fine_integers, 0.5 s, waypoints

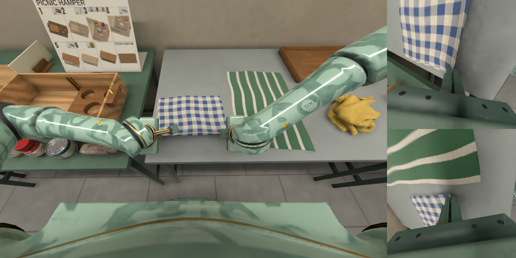R 405 -134 825, 48 0 -88, -88 -1 -48, 2. L 395 137 826, 47 -1 -88, -88 0 -47, 2. Base. Head 0 60. Camera 168 0 1272, 50 0 -87, 0 -100 0
40490,-13367,82452,-19478,19364,-5017,243,39525,13688,82562,-19519,19546,-4918,233,0,0,0,-5,10503

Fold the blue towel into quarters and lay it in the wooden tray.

40474,-13376,82454,-19463,19348,-5040,2243,39526,13725,82548,-19528,19544,-4910,2233,-1,2,-1,-8,10501
